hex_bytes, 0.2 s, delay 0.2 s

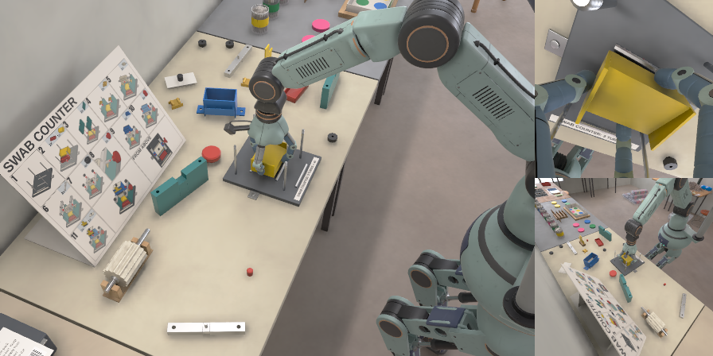R 20 964 864, 0 100 0, 39 0 92, 65, tips 0 -38 146, 36 21 146, -36 21 146. Base. Camera 1013, 2 77 64, 100 -2 0

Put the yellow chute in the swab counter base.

7F57F882A7E781F806A50800800800800800800800800800800800800
